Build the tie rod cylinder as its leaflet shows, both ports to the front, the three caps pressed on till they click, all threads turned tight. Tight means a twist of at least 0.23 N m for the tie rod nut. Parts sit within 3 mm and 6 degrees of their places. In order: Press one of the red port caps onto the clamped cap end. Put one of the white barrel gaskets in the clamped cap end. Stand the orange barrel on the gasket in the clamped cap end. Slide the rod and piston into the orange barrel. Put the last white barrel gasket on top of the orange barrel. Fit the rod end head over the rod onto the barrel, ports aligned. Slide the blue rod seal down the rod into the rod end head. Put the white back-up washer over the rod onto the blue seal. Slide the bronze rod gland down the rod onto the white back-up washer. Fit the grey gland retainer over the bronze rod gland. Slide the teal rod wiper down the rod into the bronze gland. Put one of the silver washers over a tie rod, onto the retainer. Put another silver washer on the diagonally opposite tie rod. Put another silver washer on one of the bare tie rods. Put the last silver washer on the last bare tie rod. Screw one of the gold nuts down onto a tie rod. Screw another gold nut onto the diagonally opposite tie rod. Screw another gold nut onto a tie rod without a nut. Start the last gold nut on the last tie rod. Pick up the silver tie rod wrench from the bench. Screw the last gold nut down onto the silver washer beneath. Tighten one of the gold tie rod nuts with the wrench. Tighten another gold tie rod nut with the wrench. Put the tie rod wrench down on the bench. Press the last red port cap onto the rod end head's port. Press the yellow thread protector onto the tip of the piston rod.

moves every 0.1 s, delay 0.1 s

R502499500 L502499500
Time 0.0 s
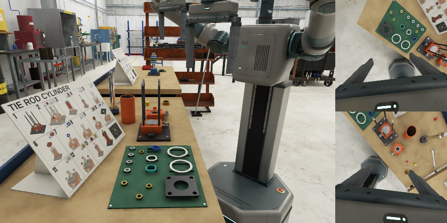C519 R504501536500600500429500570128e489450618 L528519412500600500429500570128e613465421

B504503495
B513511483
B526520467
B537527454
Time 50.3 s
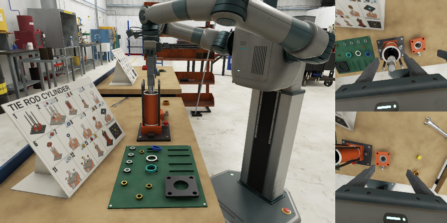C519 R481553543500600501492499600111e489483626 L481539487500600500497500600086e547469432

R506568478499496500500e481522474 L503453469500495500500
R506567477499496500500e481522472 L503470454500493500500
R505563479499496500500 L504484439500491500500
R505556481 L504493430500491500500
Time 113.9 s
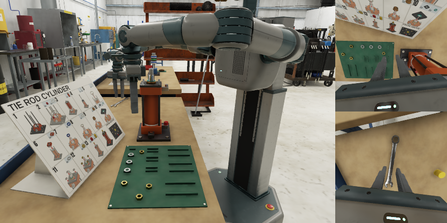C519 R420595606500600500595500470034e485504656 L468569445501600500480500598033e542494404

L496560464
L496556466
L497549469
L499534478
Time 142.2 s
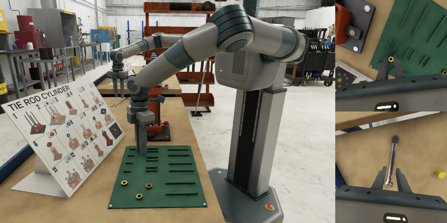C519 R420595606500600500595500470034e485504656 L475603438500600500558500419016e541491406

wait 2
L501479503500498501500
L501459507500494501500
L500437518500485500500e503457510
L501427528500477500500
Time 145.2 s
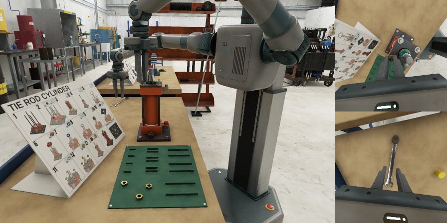C519 R420595606500600500595500470034e485504656 L473542478500600500581500558016e543441442

L502503499500567500500
L501503499500577500500
L501501500500581500500
L501501500500582500500
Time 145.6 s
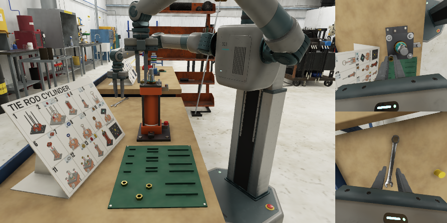C519 R420595606500600500595500470034e485504656 L473543478500600500599500487016e541448434

L501501500500583500500
L501501500501583500500e492528481
L501501500501583500500
L501501500500582500500
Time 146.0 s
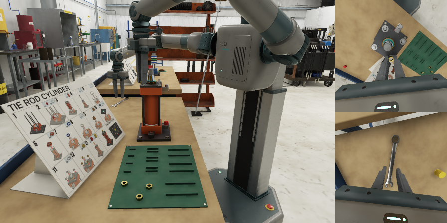C519 R420595606500600500595500470034e485504656 L473543478500600500553500415016e540456428

L501501500500582500500
L501501500500582500500
L501501500500583500500
L501501500500583500500e493525492
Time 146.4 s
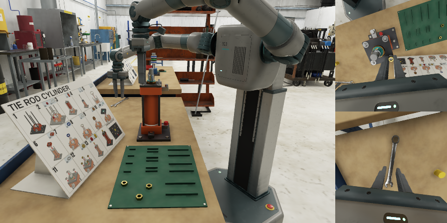C519 R420595606500600500595500470034e485504656 L473543478500600500468499405016e538464423

L501501500500583499500
L501501500500583499500
L501501500500583499500
L501501500500582500500
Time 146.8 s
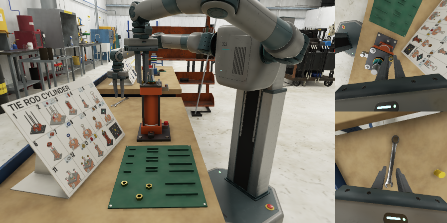C519 R420595606500600500595500470034e485504656 L473543478500600500411500455016e537469422

L501501500500581500500e495519496
L501501500500580500500
L501501500500579500500
L501501500500579500500
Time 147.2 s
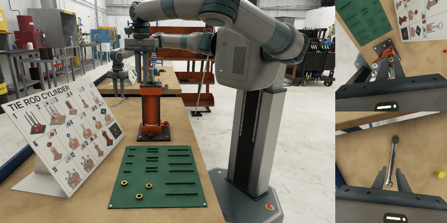C519 R420595606500600500595500470034e485504656 L473543478500600500413500549016e535476419

L501501500500579500500
L501501500500578500500
L501501500500562500500e496511501
L501501500500539500500
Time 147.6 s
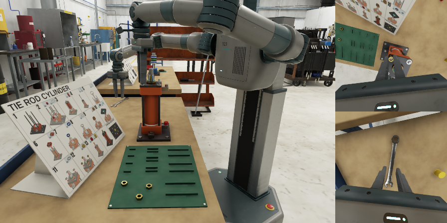C519 R420595606500600500595500470034e485504656 L473543478500600500475500597016e534481419

L501501500500519500500
hold
hold
hold
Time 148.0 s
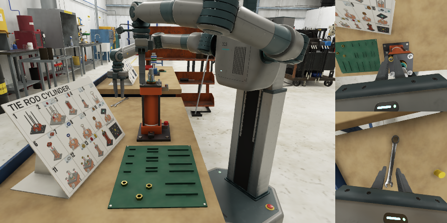C519 R420595606500600500595500470034e485504656 L473543478500600500491500600016e534481419

L501500500500478500510
L501499500500454500509
L501499500500434500500
L501497500500426500500
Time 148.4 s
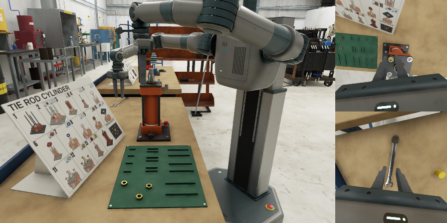C519 R420595606500600500595500470034e485504656 L473543478500600500456500590025e534479419

L502498500500424500500e502486504
L502498500501423501500
L501499499500423501500
L501499499501423501500
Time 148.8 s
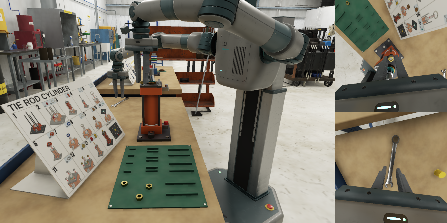C519 R420595606500600500595500470034e485504656 L473543478500600500404500528025e535474420

L501499499501423500500e502484507
L501499500501423500500
L502499500500423500500
L502498500500423500500
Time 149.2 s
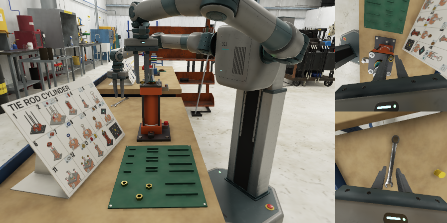C519 R420595606500600500595500470034e485504656 L473543478500600500415500448025e537469421

L502499499500423501500
L502498499500422501500e503480510
L502499499500422501500
L501499500500422500500
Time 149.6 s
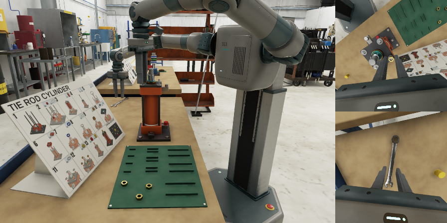C519 R420595606500600500595500470034e485504656 L473543478500600500482500402025e538463424

L501499500500423500500e503479514
L501499500500423500500
L501498499500423501500
L502499499500427501500
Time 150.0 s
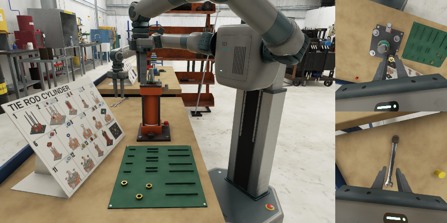C519 R420595606500600500595500470034e485504656 L473543478500600500561500421025e539456428

L502499499500446501500
L502499500500472500475
L501499500500509500500
L501499500500540500500e495513494
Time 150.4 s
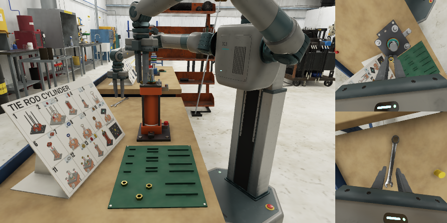C519 R420595606500600500595500470034e485504656 L473543478500600500588500452016e540452430

L501499500500561500500
L501499500500571500500
L501499500500575500500
L501499500500576500500
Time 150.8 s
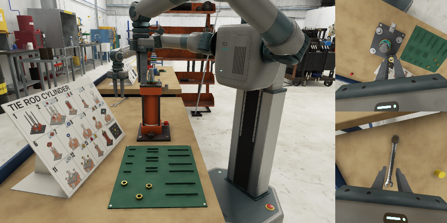C519 R420595606500600500595500470034e485504656 L473543478500600499537500407016e539458427

L501499500500576500500
L501499500500576500500e494523491
L501499500500576500500
L501499500500576500500
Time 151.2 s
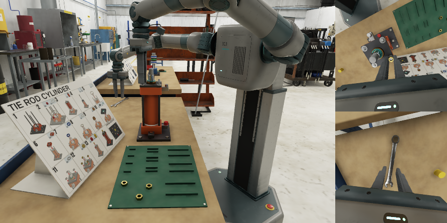C519 R420595606500600500595500470034e485504656 L473543478500600500457499410016e538465423

L501499500500576500500
L501499500500576500500
L501499500500576500500e494519497
L501499500500576499500
